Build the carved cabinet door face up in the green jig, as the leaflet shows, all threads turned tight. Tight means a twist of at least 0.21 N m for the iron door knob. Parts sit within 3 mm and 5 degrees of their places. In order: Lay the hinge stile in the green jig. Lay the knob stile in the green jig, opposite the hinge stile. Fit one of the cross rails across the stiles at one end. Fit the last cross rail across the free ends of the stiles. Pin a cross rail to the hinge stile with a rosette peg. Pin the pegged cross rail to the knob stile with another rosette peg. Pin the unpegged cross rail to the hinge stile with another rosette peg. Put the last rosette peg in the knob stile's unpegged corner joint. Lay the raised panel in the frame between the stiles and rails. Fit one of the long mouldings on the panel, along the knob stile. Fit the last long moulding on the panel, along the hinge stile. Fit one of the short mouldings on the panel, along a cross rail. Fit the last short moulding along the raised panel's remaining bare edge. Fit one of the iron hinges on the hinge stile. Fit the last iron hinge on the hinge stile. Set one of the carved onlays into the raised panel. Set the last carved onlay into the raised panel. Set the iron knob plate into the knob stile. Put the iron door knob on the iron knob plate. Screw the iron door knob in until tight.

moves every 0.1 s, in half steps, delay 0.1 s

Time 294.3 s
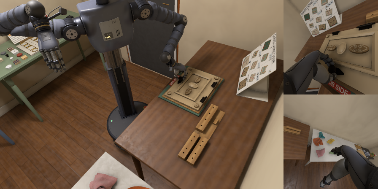C547 R393623430500600500538500407096t515488623i521606624m504606625r487607622l472604602e311598479 L542747521501600500400501500026t515474625i524433625m506433626r490460565l479461560e550668587

L500500500502602499500i499506499l501500497
L500500500500606500500t500487497r500500497
L502500499501606502500t499487497r500500497l500500497
L502500499501606502500
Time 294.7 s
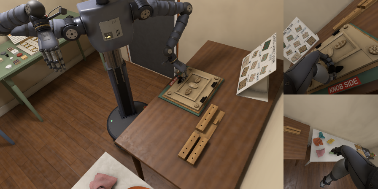C547 R393623430500600500538500407096t515488623i521606624m504606625r487607622l472604602e311598479 L541748521502600501428501569025t516474624i524434626m506434625r491460562l479460556e558646588

L501498497501606502500r500500497l500500498
L502498499501600502500m501505499l500499498
L502500499500564500500r499499497l500499498
L502500499500524500500
